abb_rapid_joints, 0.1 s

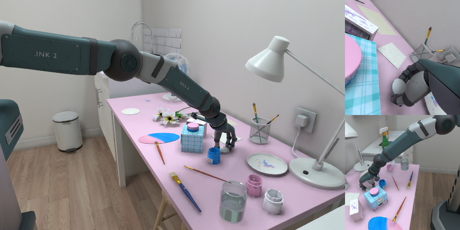R joints 75 90 35 17 0, 266 -736 15, 0 -1 -100, 25 -97 1, 43, tips 15 16 124, 21 74 125, 4 74 125. Torso joints 695. Camera -411 -247 470, 87 -34 -36, -36 -93 1
MoveAbsJ [75.5,90.4,35.3,16.7,-0.2], vmax, fine, tool0;
g_MoveTo 43.2;
Set_thumb [15.1,15.5,124.4];
Set_index [21.0,73.7,125.5];
Set_middle [4.1,73.8,125.3];
Set_torso [695.1];

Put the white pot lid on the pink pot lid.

g_MoveTo 26.4;
Set_thumb [16.1,30.0,122.4];
Set_index [21.0,67.1,124.5];
Set_middle [4.1,69.6,124.2];
